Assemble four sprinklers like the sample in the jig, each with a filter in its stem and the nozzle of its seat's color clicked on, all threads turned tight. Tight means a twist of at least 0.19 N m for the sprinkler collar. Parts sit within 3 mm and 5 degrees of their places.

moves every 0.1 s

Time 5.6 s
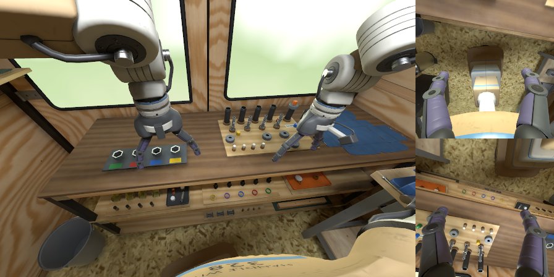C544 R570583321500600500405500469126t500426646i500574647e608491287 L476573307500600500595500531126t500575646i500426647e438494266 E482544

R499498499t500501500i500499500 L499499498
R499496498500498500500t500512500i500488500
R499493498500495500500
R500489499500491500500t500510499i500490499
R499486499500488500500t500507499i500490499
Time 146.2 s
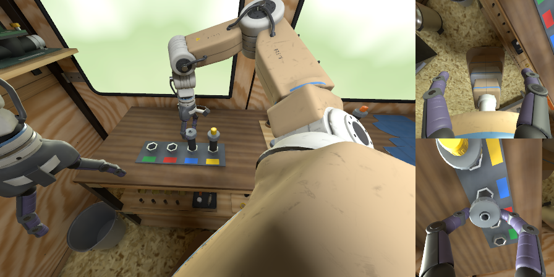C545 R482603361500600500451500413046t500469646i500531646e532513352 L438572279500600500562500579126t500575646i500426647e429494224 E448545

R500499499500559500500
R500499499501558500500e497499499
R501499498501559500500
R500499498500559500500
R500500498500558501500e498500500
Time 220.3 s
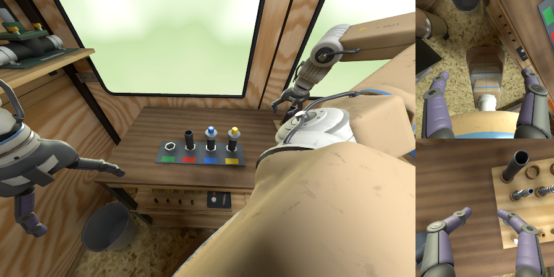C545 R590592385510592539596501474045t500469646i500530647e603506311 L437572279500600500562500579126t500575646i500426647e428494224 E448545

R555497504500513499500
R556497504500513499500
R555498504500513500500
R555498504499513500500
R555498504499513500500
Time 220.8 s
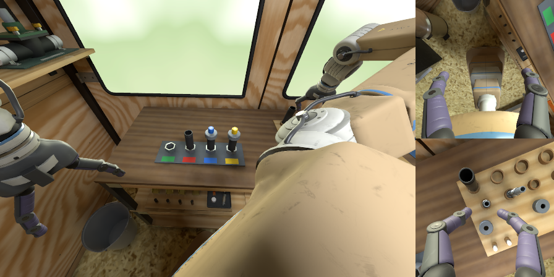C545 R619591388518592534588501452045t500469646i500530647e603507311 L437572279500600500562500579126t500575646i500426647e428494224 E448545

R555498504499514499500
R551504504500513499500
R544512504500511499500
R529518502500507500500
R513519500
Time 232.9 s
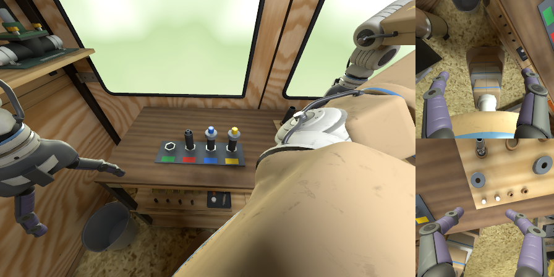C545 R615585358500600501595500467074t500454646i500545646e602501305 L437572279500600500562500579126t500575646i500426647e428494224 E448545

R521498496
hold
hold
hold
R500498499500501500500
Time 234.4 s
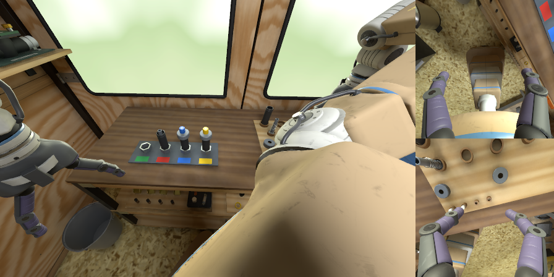C545 R618585358500600500594500465074t500454646i500545646e598501307 L437572279500600500562500579126t500575646i500426647e425494224 E448545

B478484500
B487490500
hold
hold
hold
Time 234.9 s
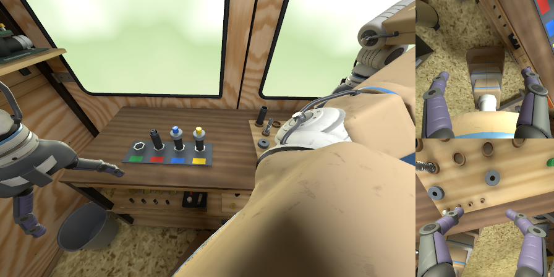C545 R618585358500600500594500465074t500454646i500545646e601501306 L437572279500600500562500579126t500575646i500426647e428494224 E448545

hold
hold
hold
hold
R500500499
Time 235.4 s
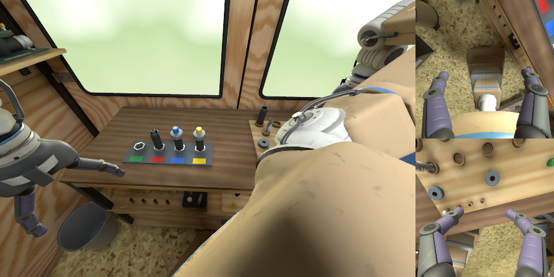C545 R618585358500600500594500465074t500454646i500545646e601501307 L437572279500600500562500579126t500575646i500426647e428494224 E448545

R503507502
R507516505
R512527510
R515536513
R516540514
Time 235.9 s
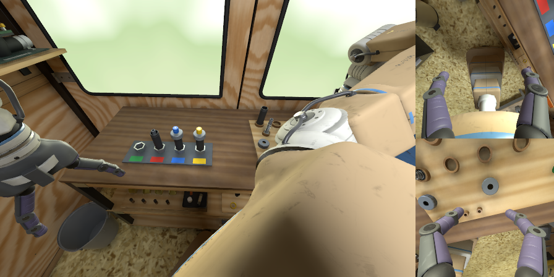C545 R624599363500600499594500465074t500454646i500545646e602508313 L437572279500600500562500579126t500575646i500426647e428494224 E448545

R516542514
R513542512
R510540509
R506532504
R502522501
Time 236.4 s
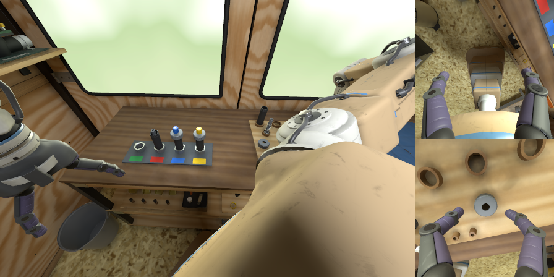C545 R629619368500600499594500465074t500454646i500545646e602522323 L437572279500600500562500579126t500575646i500426647e427494224 E448545

R500511499
hold
hold
hold
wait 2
R501498499
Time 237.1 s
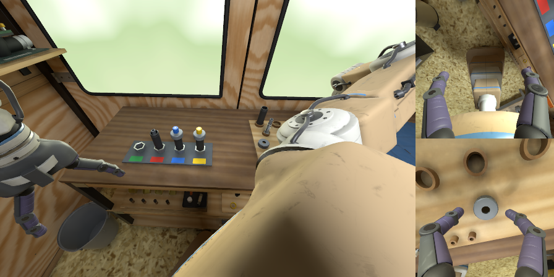C545 R629621368500600500594500465074t500454646i500545646e603524324 L437572279500600500562500579126t500575646i500426647e428494224 E448545

hold
hold
hold
R499507495t500502500i500495500
R499515492501500500500
R499519493t500502500i500495500
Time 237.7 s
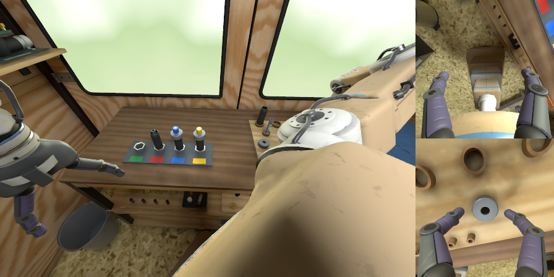C545 R629624367500600500594500465070t500456646i500542646e604526323 L437572279500600500562500579126t500575646i500426647e428494224 E448545

R500516496i500499500e502514501
R499509498t500505500i500493500
Rt500504500i500499500
R500499498t500504500i500493500
Rt500501500i500502500
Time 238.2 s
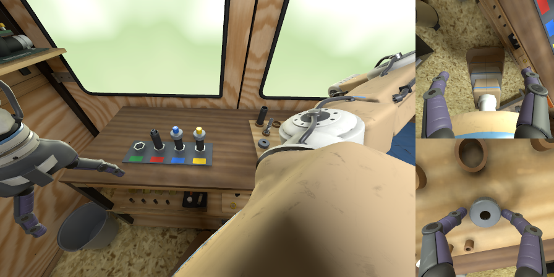C545 R629629366500600501594500465059t500461646i500536646e604529323 L437572279500600500562500579126t500575646i500426647e428494224 E448545

Rt500505500i500495500
Rt500505500i500495500
Rt500505500i500495500
Rt500505500i500495500
Rt500503500
Rt500509498i500486497
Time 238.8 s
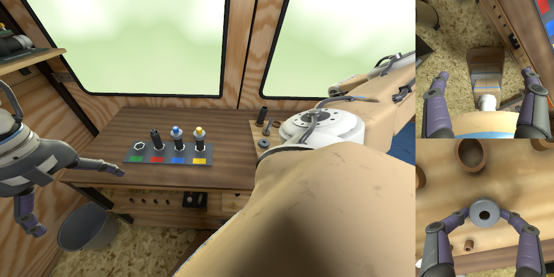C545 R629629366500600501594500465051t500466646i500533647e604529323 L437572279500600500562500579126t500575646i500426647e428494224 E448545

Rt500515496i500477493
Rt500517496i500475493
R500496499t500518496i500474493
R500487499
R499476498
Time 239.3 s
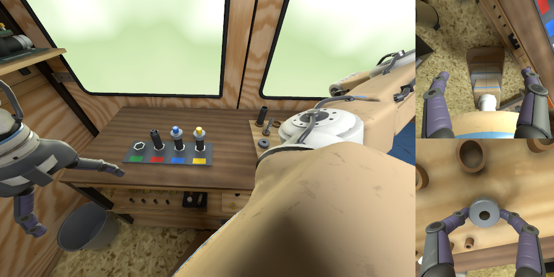C545 R629626367500600501594500465048t500467646i500532646e604528323 L437572279500600500562500579126t500575646i500426647e428494224 E448545

R496462498500499500500
R492453498500497500500
R482451498500494501500e496471490
R471454497500491501500e496473489
R461463497500489501500
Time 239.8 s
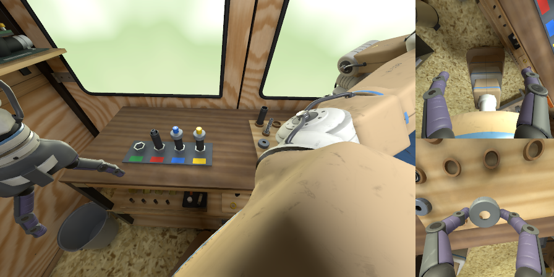C545 R620604366501600501597500474048t500467646i500532646e603513317 L437572279500600500562500579126t500575646i500426647e428494224 E448545

R455470497499487501500
R450477496499485501500
R448483496499484501500
R445487496500483501500
R446491496500483501500
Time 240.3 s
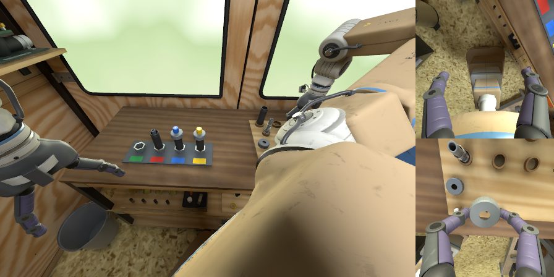C545 R594594365501600501600499502048t500467646i500532646e601504313 L437572279500600500562500579126t500575646i500426647e428494224 E448545

R446494496499483501500
R444495496499483501500e493502516
R445495497500484501500e492505519
R444494496500483501500e486499521
R446494496499483501500e479493523
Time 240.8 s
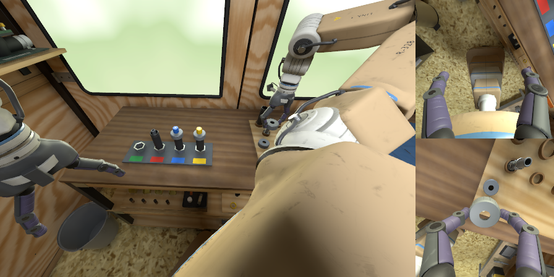C545 R565592364501600501595499532048t500467646i500532646e596503320 L438572279500600500562500579126t500575646i500426647e428494224 E448545

R445495496499483501500e477496526
R444495496500483501500
R446495496500484501500
R447494497500484501500
R446494497500483501500
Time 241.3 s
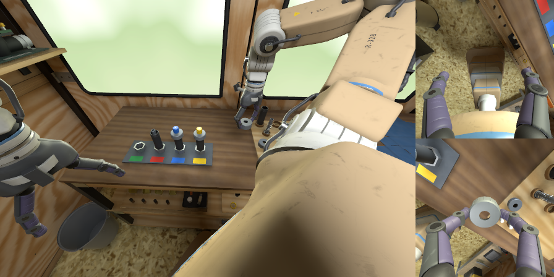C545 R537590362501600501581499559048t500467646i500532646e582502334 L438572279500600500562500579126t500575646i500426647e428494224 E448545

R445494496500483501500
R445494496500483501500
R445494497500483502500
R445494497500483502500
R446493497500483501500e450492506
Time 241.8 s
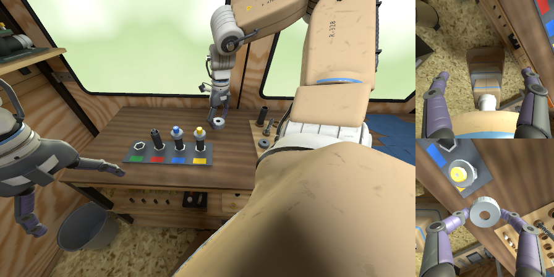C545 R509588361501600501559499581048t500467646i500532646e558495341 L438572279500600500562500579126t500575646i500426647e429494224 E448545

R446493497500483501500e452500508
R447494497500484501500e456508509
R450495497500485501500e459512508
R461495497500488502500e467510505
R473495497500492501500e477505501
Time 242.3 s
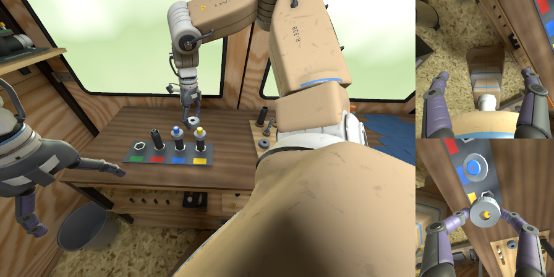C545 R485586360501600500537500593048t500467646i500532646e536498344 L438572279500600500562500579126t500575646i500426647e429494224 E448545

R486497498500496501500
hold
hold
hold
hold
hold
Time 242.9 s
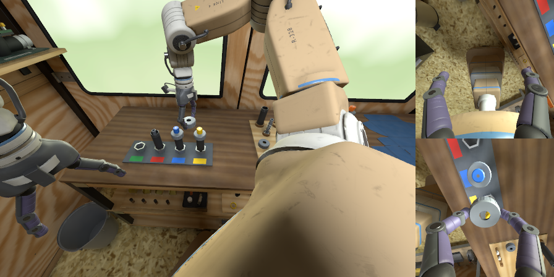C545 R482586360500600500535500594048t500467646i500532646e533498344 L438572279500600500562500579126t500575646i500426647e429494224 E448545

B502501500
B508506500
B518513500
B527520500
B534525500
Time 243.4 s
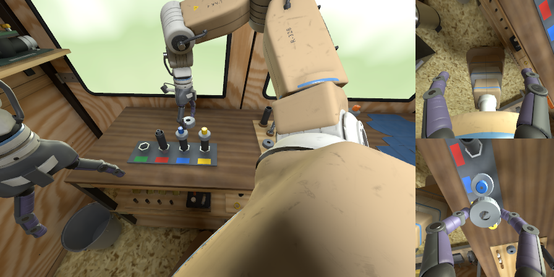C545 R481586360500600500535500594048t500467646i500532646e531498344 L437572279500600500562500579126t500575646i500426647e427494224 E448545

B539529500
B541530500
B539529501
B537527501
B530522501
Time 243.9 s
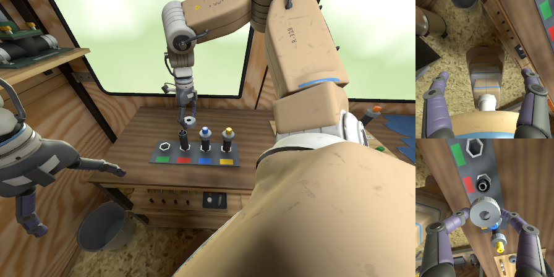C545 R483586360500600500535500594048t500467646i500532646e534498344 L438572279500600500562500579126t500575646i500426647e429494224 E448545

B522516500
B513510500
hold
hold
hold
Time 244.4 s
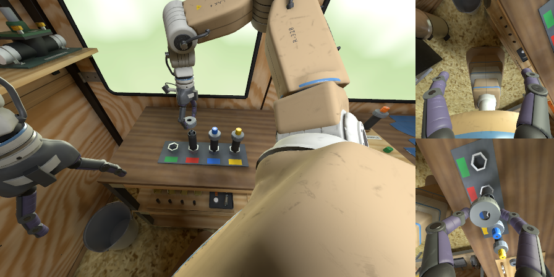C545 R483586360500600500535500594048t500467646i500532646e534498344 L439572279500600500562500579126t500575646i500426647e429494224 E448545

hold
hold
hold
hold
hold
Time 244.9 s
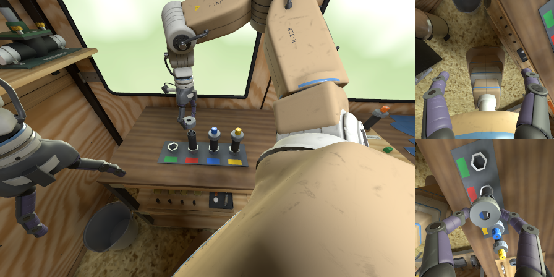C545 R482586360500600500535500594048t500467646i500532646e533498344 L438572279500600500562500579126t500575646i500426647e429494224 E448545

R502506499
R502513500
R502516500
R502514500
R501508499
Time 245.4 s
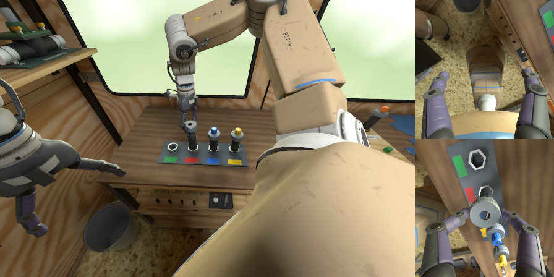C545 R483592360500600500535500594048t500467646i500532646e533501346 L438572279500600500562500579126t500575646i500426647e429494224 E448545

hold
hold
R501498498
R501499498
R501505500
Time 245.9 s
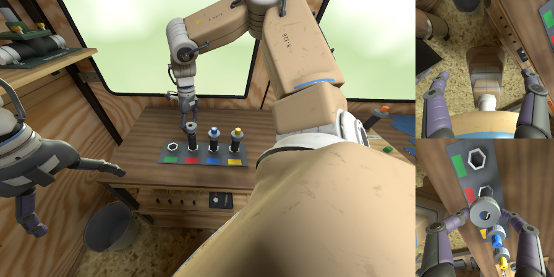C545 R483594361500600500535500594048t500467646i500532646e533501346 L438572279500600500562500579126t500575646i500426647e429494224 E448545

R501512502
R501515502
R500514500
R500512499
R500510498501504501500
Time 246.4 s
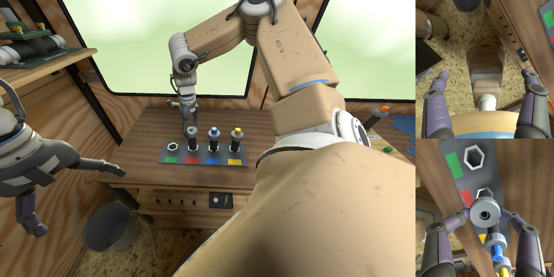C545 R483601362500600500536500593048t500467646i500532646e531505348 L438572279500600500562500579126t500575646i500426647e429494224 E448545

R501506498501521501500
R501501498500540501500e501510505
R500500499500554500500
R500500498500558500500
R500499498500559500500e500510505
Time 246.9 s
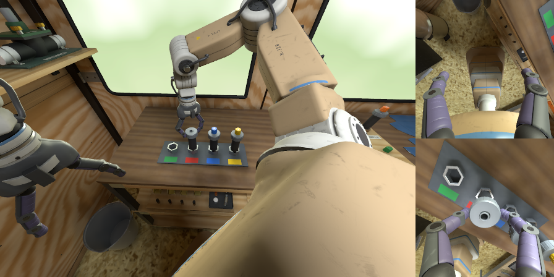C545 R483602362500600500592500540047t500468646i500532646e532509350 L438572279500600500562500579126t500575646i500426647e429494224 E448545

R500500498500558500500
R500500499500559500500
R500499499500560500500
R500499499500558500500
R500500499500559500500
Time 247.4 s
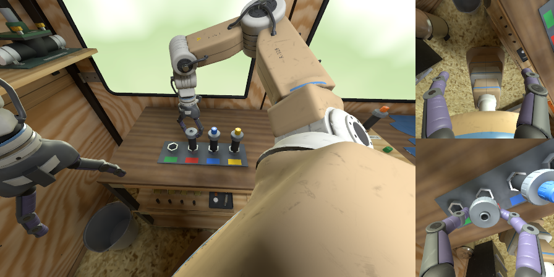C545 R483603362500600500581500441047t500468646i500532646e533512352 L438572279500600500562500579126t500575646i500426647e429494224 E448545

R500500499500558500500
R500499499501559500500e497499499
R500499499501557500500
R500499499500558501500e498499499
R500500499500559501500
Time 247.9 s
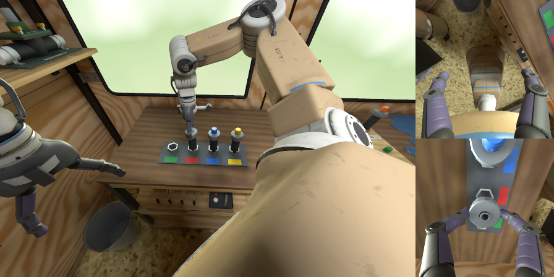C545 R483603362500600500490500400047t500468646i500532646e533512352 L438572279500600500562500579126t500575646i500426647e429494224 E448545

R501499499500558500500
R501499499500559500500e497501500
R500500499500558500500
R500499499500558500500e497499499
R501499499500559500500
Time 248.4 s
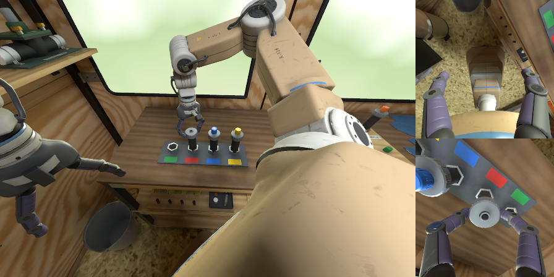C545 R483603362500600500409500459047t500468646i500532646e533512352 L438572279500600500562500579126t500575646i500426647e429494224 E448545

R501499499501557500500
R501500499500558500500e498500500
R501499498500559500500
R501499498500559500500
R501500498500556500500e499503501
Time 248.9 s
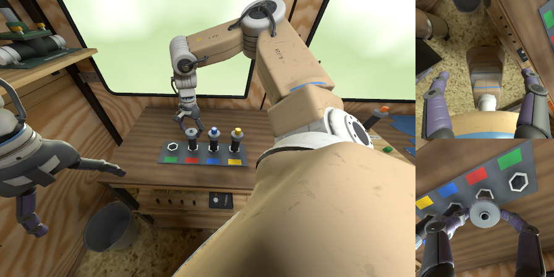C545 R483603362500600500419500558047t500468646i500532646e533513352 L438572279500600500562500579126t500575646i500426647e429494224 E448545

R501499499500551500500
R501499499501531500500
R501499499501513500500
hold
hold
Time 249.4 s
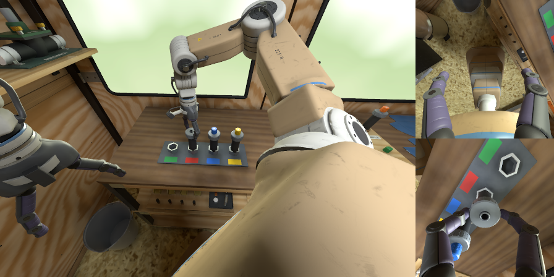C545 R483603362500600501446499584047t500467646i500532646e533513352 L438572279500600500562500579126t500575646i500426647e429494224 E448545

R500499498500501500500t500513497i500480495
R500499498500502500500t500504499i500493499
R500499498500500500500t500499500i500501500
R500499499500495500500t500497500i500503500
R500499499500482500500t500495500i500505500
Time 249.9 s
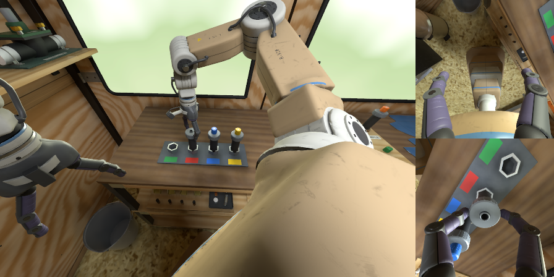C545 R483603362500600500443500582053t500465646i500534646e533513352 L438572279500600500562500579126t500575646i500426647e429494224 E448545

R500499498500468500500t500495500i500505500
R501498498500455500500t500497500
R500498498500447500500t500499500i500502500
R500498498500444500500
R500498498500443500500
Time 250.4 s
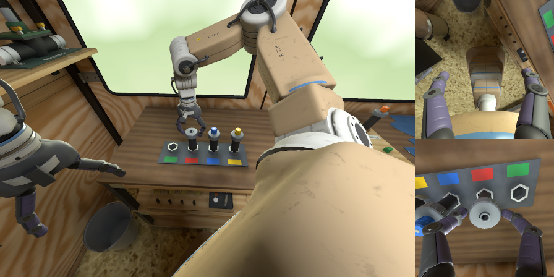C545 R483603362500600500400500509060t500461646i500538646e532510351 L438572279500600500562500579126t500575646i500426647e429494224 E448545

R501498499500441500500
R501498499500442500500
R500498499500442500500
R500498498500442500500e494495496
R500498498501442500500e497500499
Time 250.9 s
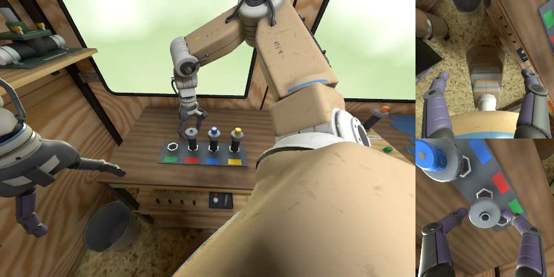C545 R483603362500600500442500419060t500461646i500538646e531506348 L438572279500600500562500579126t500575646i500426647e429494224 E448545

R500498498501442500500e498501500
R501498499500442500500e498503501
R501498499500443500500
R500499499500442500500e497502501
R500498498501442500500
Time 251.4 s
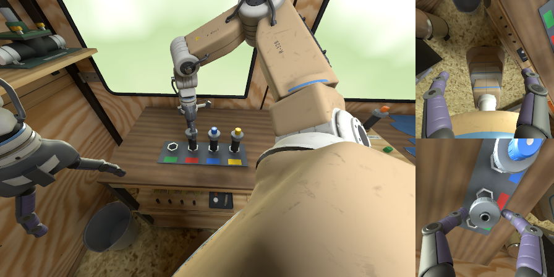C545 R483603362499600500541500409060t500461646i500538646e531506348 L438572279500600500562500579126t500575646i500426647e429494224 E448545

R500498498501441500500e498502501
R500498498501441500500e498502500
R500499499500442500500e498504501
R501498499500441499500e497502500
R501498499500443499500
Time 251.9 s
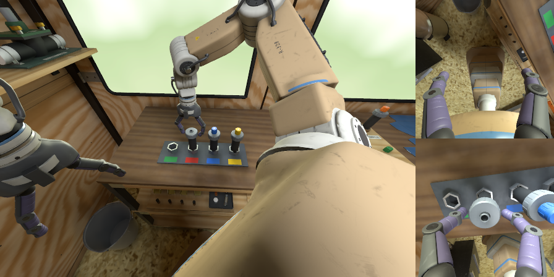C545 R483603362500600500599500489060t500461646i500538646e531506348 L438572279500600500562500579126t500575646i500426647e429494224 E448545

R500498498500443500500e498502501
R500498498500449500500
R501498498500458500500
R500498499500476500500
hold
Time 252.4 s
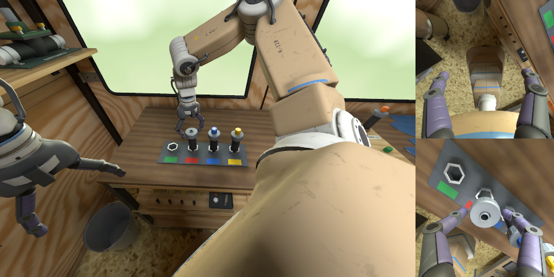C545 R483603362500600500583500556060t500461646i500538646e530505348 L438572279500600500562500579126t500575646i500426647e429494224 E448545

hold
hold
R501498498500502500500t500505500i500495500
R501498498500503500500
R501498498501504500500t500505500i500495500
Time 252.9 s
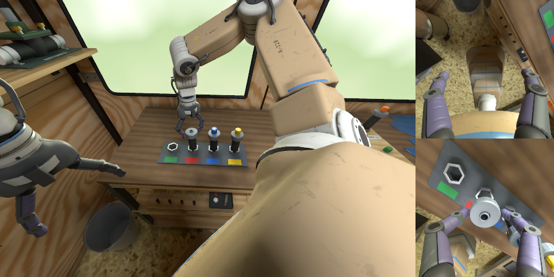C545 R483603362500600500585500553053t500465646i500534646e530505348 L438572279500600500562500579126t500575646i500426647e429494224 E448545

R500499499501508500500t500505500i500495500
R500499499500519500500t500501500i500495500
R500499499500532500500t500503499i500495499
R500498498500545501500t500509498i500486497e502509505
R500498498500553501500t500516496i500478494
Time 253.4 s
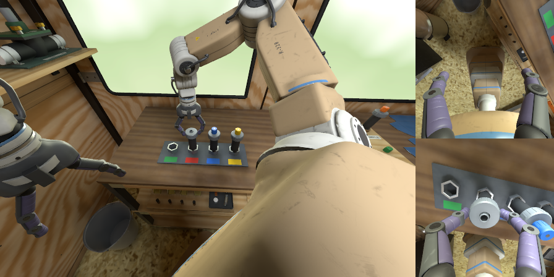C545 R483603362499600500600501503048t500467646i500532646e531506349 L438572279500600500562500579126t500575646i500426647e429494224 E448545

R500498498500557500500t500517496i500476493
R500498498500558500500t500518496i500475493
R500498498500558500500e501510505
R501498498500558500500
R501498499500558500500
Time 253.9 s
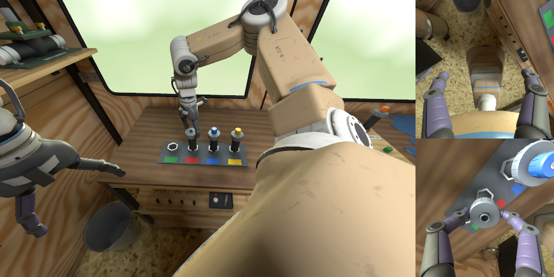C545 R483603362499600500554500416046t500468646i500531646e533511351 L438572279500600500562500579126t500575646i500426647e429494224 E448545

R500498499500557500500
R500498498500559500500
R500498498500558500500
R500499499500559500500
R500499499500557500500e496499499
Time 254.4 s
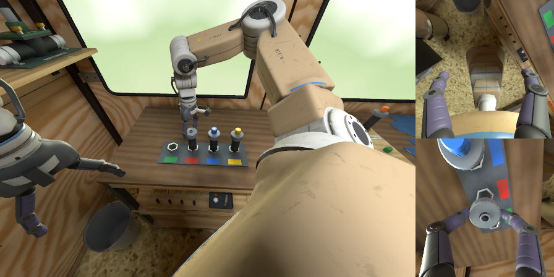C545 R483603362499600500454500411046t500469646i500531646e533513352 L438572279500600500562500579126t500575646i500426647e429494224 E448545

R500498498500558500500
R500498498500558500500e497499499
R501498499500558500500
R501498499500558500500
R500498498500559500500e498498499
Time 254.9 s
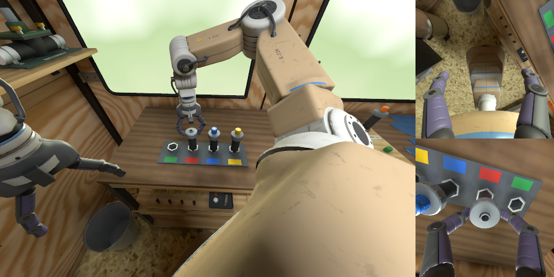C545 R483603362500600500400500495046t500469646i500531646e533513352 L438572279500600500562500579126t500575646i500426647e429494224 E448545

R500498498500559500500
R500498499500557500500
R501498499500556501500e499501500
R501498499501550501500
R500498498501541500500
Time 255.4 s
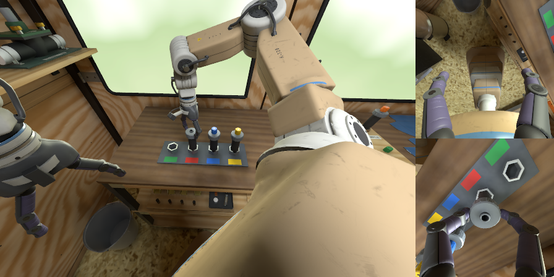C545 R483603362500600500439500579046t500469646i500531646e533512352 L438572279500600500562500579126t500575646i500426647e429494224 E448545

R500498498500523500500
R500498499500509500500
hold
hold
R500498498500502500500t500513497i500480495
